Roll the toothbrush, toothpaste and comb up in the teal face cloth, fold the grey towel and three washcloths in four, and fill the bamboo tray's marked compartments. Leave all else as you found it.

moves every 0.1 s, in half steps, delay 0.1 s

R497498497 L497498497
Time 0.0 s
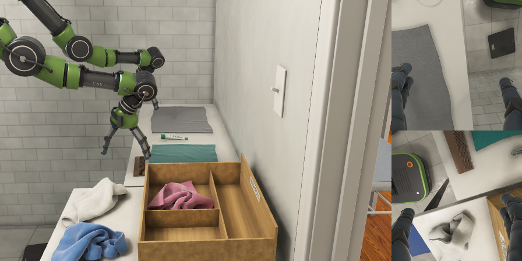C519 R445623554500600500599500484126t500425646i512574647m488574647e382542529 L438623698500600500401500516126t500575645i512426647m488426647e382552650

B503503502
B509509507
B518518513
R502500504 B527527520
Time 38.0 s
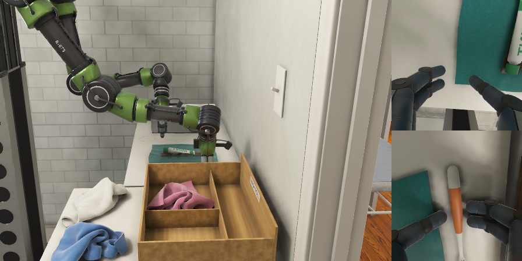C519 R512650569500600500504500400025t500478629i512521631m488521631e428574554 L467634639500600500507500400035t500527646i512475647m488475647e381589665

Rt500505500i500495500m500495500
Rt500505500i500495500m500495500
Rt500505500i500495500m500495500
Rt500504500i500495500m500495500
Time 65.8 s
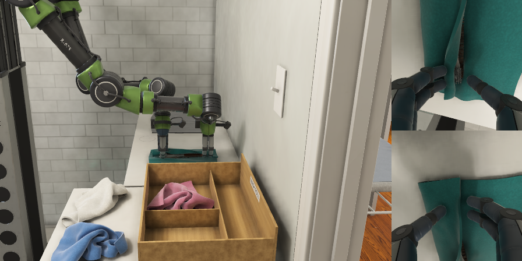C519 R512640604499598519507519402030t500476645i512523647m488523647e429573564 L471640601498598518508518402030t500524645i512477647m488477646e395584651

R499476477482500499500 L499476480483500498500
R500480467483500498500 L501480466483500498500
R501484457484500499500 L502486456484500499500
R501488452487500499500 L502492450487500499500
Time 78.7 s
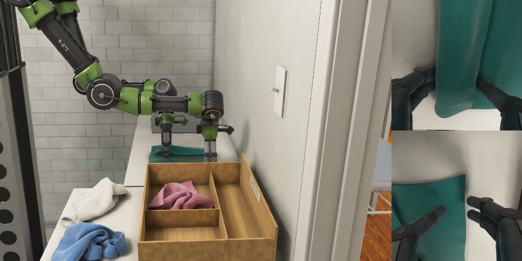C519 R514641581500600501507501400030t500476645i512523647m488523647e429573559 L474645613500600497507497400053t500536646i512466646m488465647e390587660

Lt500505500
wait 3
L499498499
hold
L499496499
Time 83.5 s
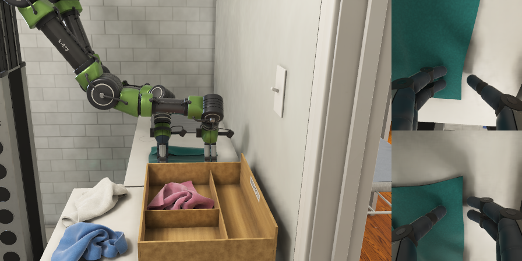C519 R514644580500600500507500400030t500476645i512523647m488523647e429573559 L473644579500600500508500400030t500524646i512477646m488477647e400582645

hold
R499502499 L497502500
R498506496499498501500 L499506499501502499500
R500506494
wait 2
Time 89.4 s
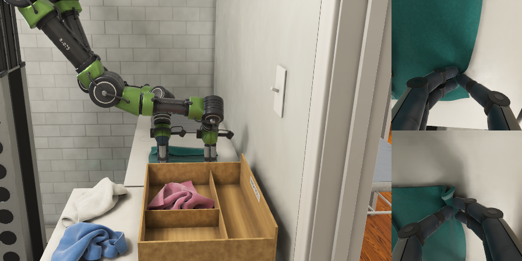C519 R514646583500600500508500400000t500488644i512502646m488503646e431572560 L473645582500600501507500400000t500509646i512494647m488493647e399582646

Rm500477486 Lt500469481i500522487m500523488
Lt500468479i500524487m500524487
Li500523487
hold
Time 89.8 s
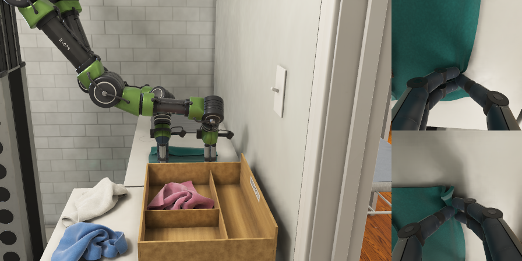C519 R514646583500600500508500400000t500489644i512501646m488503646e431572560 L473646582500600500507500400000t500505645i512495646m488497645e399582646

Lm500518489
Lt500473481
R497494503 L496498504
R496482504 L495486506t500477483
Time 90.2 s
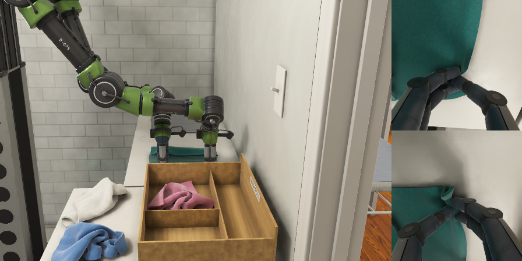C519 R514646583500600500508500400000t500489644i512501646m488503646e431572560 L473645582501600500507500400000t500500642i512496645m488499644e399582646

R495470512 L496476510t500477484
R497460516 L495466514
R494454524 L495460520i500518489
R494452530 L494456527
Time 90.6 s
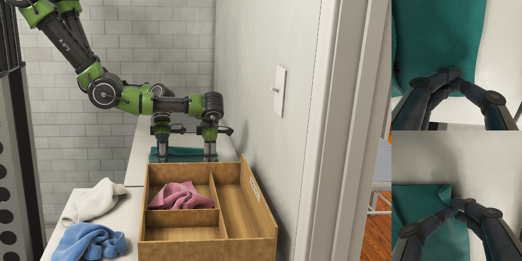C519 R514642584500600500508500400000t500489644i512501646m488503646e429573560 L472642583500600500507500400000t500498641i512500644m488501643e398583647

R495452538 L496456534
R495454544 L498456541
R494458551 L495460547499500501500
R496462555499502499500 L494464551497500500500
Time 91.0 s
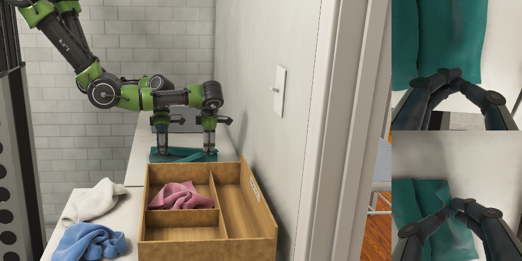C519 R513634590500600499508499400000t500489644i512501646m488503646e429574563 L472635588501600500507500400000t500498641i512500644m488501643e396584650

R495468563496502499500 L494468557494500500500t500483489i500515492m500514493
R493472567493502499500 L493474561492500500500t500488493i500510495m500509496
R492482568490500499500 L493484564489500501500t500494496i500505497m500504498
R493490570489500498500 L495492565487498499500t500500499i500501499m500499500
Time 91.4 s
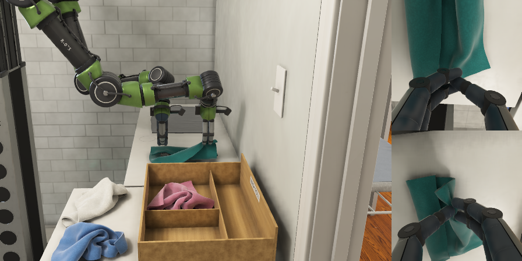C519 R512628600500600497507497400000t500489644i512501646m488503646e428573567 L471629597500600497507497400000t500498641i512499644m488500644e392586655

R493502567486500498500 L495502563487498499500t500506502i500496501m500495502
R493510567486500498500 L495508563484500499500m500495502
R493518561483500498500 L494514557484500499500i500497501
R494522557483500498500 L494518551484500499500
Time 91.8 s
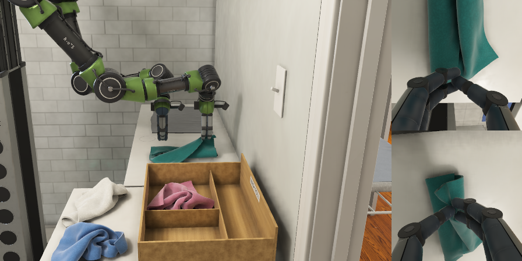C519 R511628611501599489507489401000t500489644i512501646m488503646e430571574 L470629608501599489508489401000t500501642i512496645m488498645e387588660

R494526548486500498500 L495522544484500499500t500505501
R495530541487500499500 L496526537487500499500i500497501m500495502
R495530533490500499500 L497526530490500499500
R497528527491500498500 L495526523490500499500
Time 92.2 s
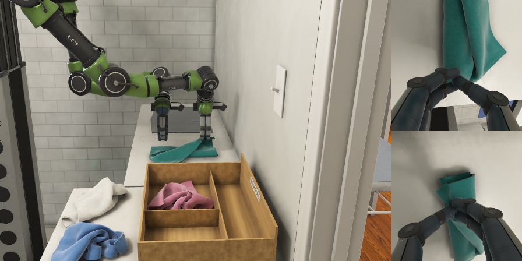C519 R511633620501598480507480402000t500489644i512501646m488503646e431568580 L470633616501598479507479402000t500502641i512496645m488498645e383589663

R497522516 L497520516t500505502
Lm500495502
Lt500502501
R497498500500500500500 Lt500492496i500507497m500506497
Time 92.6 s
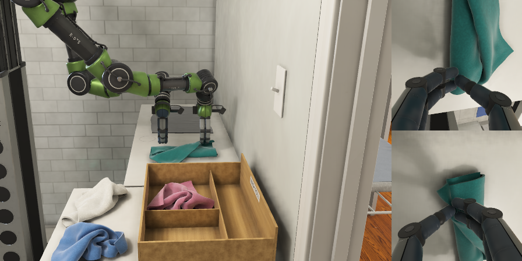C519 R510637623502597476507476403000t500489644i512501646m488503646e433566583 L470636619502597475507475403000t500506643i512494646m488493646e382589664

Lt500480489i500516492m500516492
Lt500474483i500522488m500522487
L499496507503500500500t500480486i500517490m500518490
R499502501 L500490524507500501500t500499496i500502497m500502497
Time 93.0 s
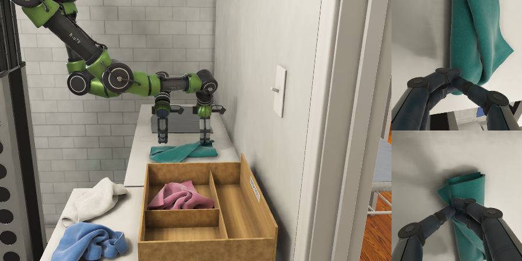C519 R510637623502597476507476403000t500489644i512501646m488503646e433566583 L470636619502597475507475403000t500498639i512498644m488498644e382589664

R499504504497500500500 L502484545511500499500t500522504i500481503m500482503
R497504506 L506478565516500501500t500531506i500477504m500473504
R497504506497500500500 L507476579518500501500t500530506i500475504m500475504
R499506507497500500500 L510476590518500501500t500517503
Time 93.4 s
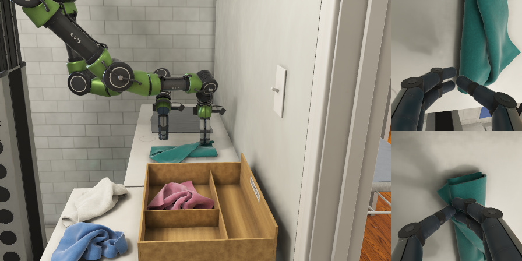C519 R510638624502597475507475403000t500489644i512501646m488503646e433565584 L470634626501598480507480402012t500514642i512486646m488485646e382589665

R499508507 L515480597518500501500t500506501
R499508507 L521486602516500501500t500501501m500498500
R497508506 L525492604514500502500t500499500i500500499
R496508504 L529498605513500501500m500501499
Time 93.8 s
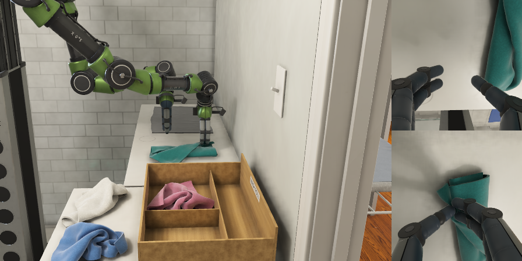C519 R511639625502596474507474404000t500489644i512501646m488503646e435564585 L473631642501600490507490401042t500531645i512472647m488471647e385588666

R496508504 L533498603513500501500t500499500
R497508503 L537500602510500501500
R497508503 L539500597508500500500t500499500
R497508503 L540502590507500501500t500499500i500501500m500501500
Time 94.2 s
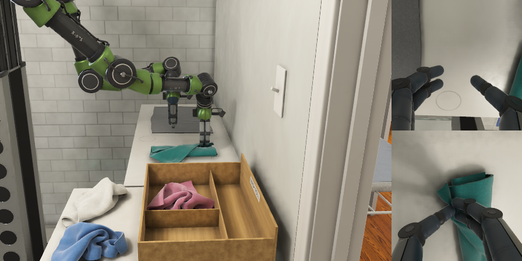C519 R510641626502596474507474404000t500489644i512501646m488503646e435563586 L478631661500600497508497400040t500530645i512472646m488472647e391587669

R497508503 L539504582
R497506500 L536504570
L529502554
R497502497 L517500532
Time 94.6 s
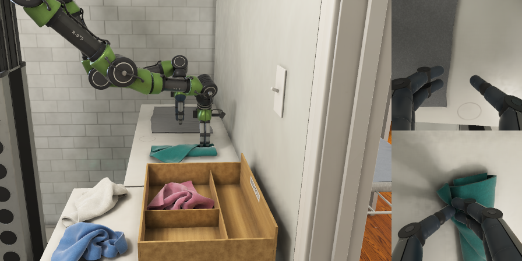C519 R510642627502597474507474404000t500489644i512501646m488503646e436562587 L485632676500600499508499400039t500529645i512473646m488473646e400584674

hold
hold
hold
hold
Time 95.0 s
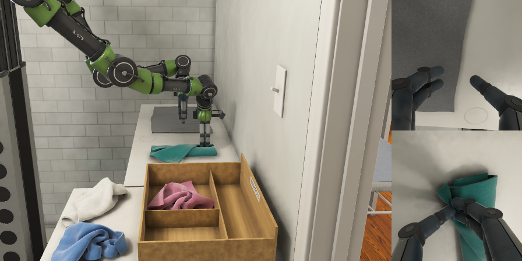C519 R510643627502597474507474404000t500489644i512501646m488503646e436562587 L488632680500600500508500400039t500529645i512473646m488473646e403583676

hold
R497498497
R497498494 L498498496
hold
L498498496
hold
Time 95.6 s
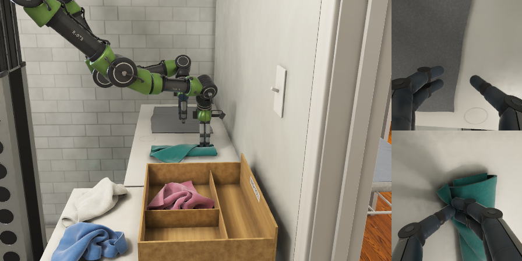C519 R510643627502597474507474404000t500489644i512501646m488503646e436562587 L488632680500600500508500400039t500529645i512473646m488473646e402583676

hold
R497500500503500500500t500526485i500478487m500479488
R497498503508500500500t500514493i500492494m500492494
R497498506511500499500t500496499i500512499m500510499
R497496506513500501500t500487502i500521501m500519501
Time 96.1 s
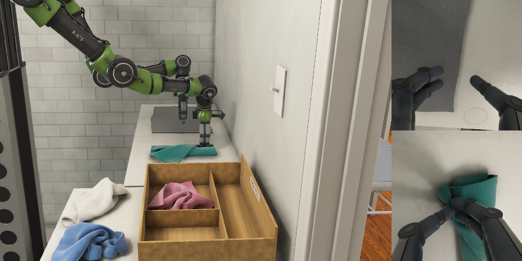C519 R510643627502597475507475403000t500489644i512502646m488504646e435563586 L488632679500600500508500400039t500529645i512473646m488473646e402583676

R497496506513500501500t500484503i500522501m500520501
R497498506513500501500t500489502i500515501m500514501
R496498507511500499500t500496500i500505500m500509500
R496498507511500499500
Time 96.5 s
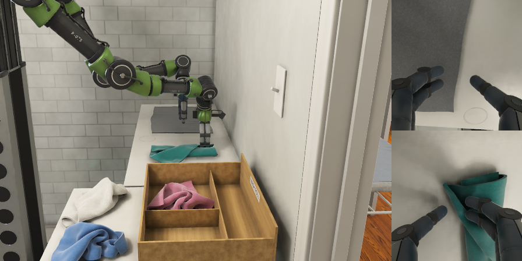C519 R510643629501598483507483402030t500476646i512523647m488522646e435564585 L488632679500600500508500400039t500529645i512473646m488473646e402583676

R496498507511500499500t500501500
R496498507513500501500
R497498506513500501500m500500501
R497498506513500501500m500499500
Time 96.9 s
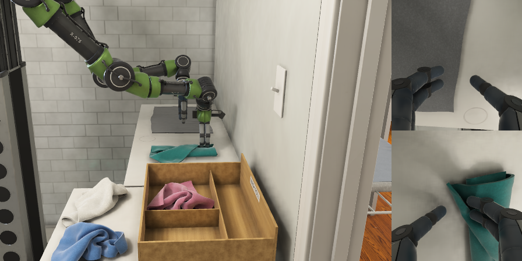C519 R510643630501599489507489401032t500476645i512523646m488527646e434565583 L488632679500600500508500400039t500529645i512473646m488473646e402583676

Rm500498500
Rm500497500
Rm500497500
Rm500497500
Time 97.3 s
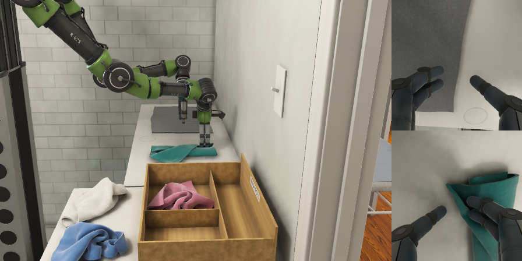C519 R510643631501600494507494400031t500476645i512523646m488525647e434565582 L488632679500600500508500400039t500529645i512473646m488473646e402583676

hold
hold
R497498503504500501500
R499500507507500501500
R498502511510500501500
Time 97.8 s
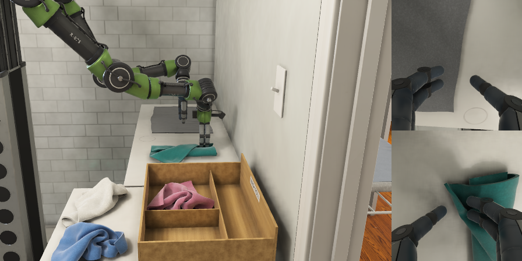C519 R510643632500600495507495400030t500476645i512523646m488523646e434565582 L488632679500600500508500400039t500529645i512473646m488473646e402583676

R496504513
R496508513506500500500
R496510513
R498508509
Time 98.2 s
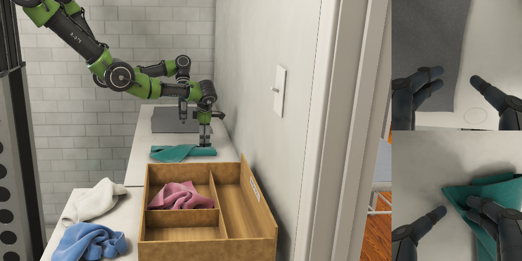C519 R510644634500600499507499400030t500476645i512523646m488523646e435565583 L488632679500600500508500400039t500529645i512473646m488473646e402583676

hold
Rm500501500
hold
hold
hold
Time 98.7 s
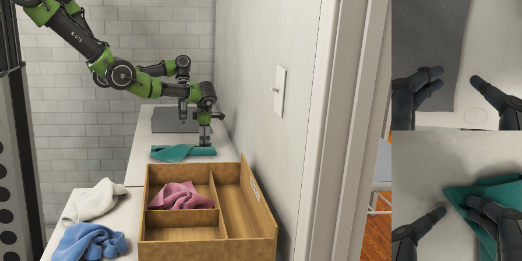C519 R510645635500600500507500400030t500476645i512523646m488523646e435564583 L488632679500600500508500400039t500529645i512473646m488473646e402583676

R496482504t500495500i500505500m500506500
R495464506m500507500
R493446499
R488440481m500502500
R479440454m500499500
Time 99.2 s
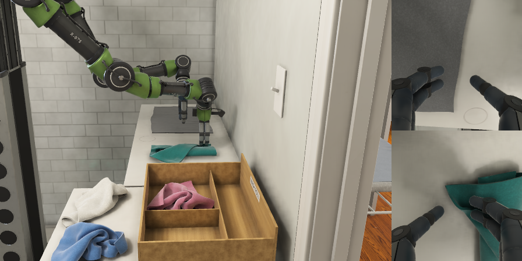C519 R509640636500600500507500400039t500472645i512528647m488529646e434565583 L488632679500600500508500400039t500529645i512473646m488473646e403583676

R470448432
R463464418500498500500
R458482413
R453494409499496501500
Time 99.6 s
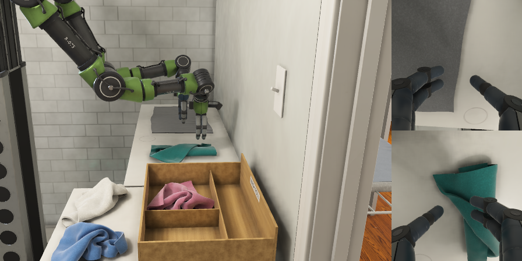C519 R505631627501600500507500400040t500471645i512528647m488528646e426573577 L488632679500600500508500400039t500529645i512473646m488473646e402583676

R449498408499494501500
R446500408499492501500
R446500408500490500500
R449500410500490500500
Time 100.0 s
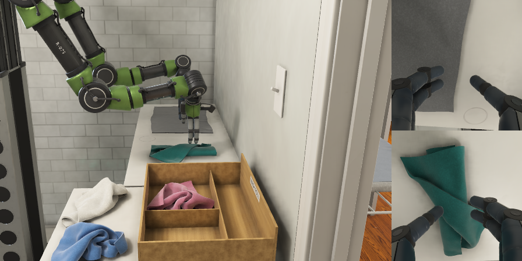C519 R497631611500600500511500401040t500471645i512528647m488528646e416580569 L488632679500600500508500400039t500529645i512473646m488473646e403583676

R453500414499490501500
R458506421499488501500
R461514430499486501500
R469520439499486501500
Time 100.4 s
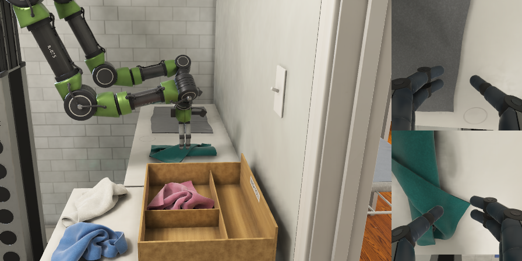C519 R490631596501600500517500401040t500471645i512528647m488528646e408584563 L488632679500600500508500400039t500529645i512473646m488473646e403583676

R473520449499488501500
R481514467500492500500
hold
R497500494500498500500
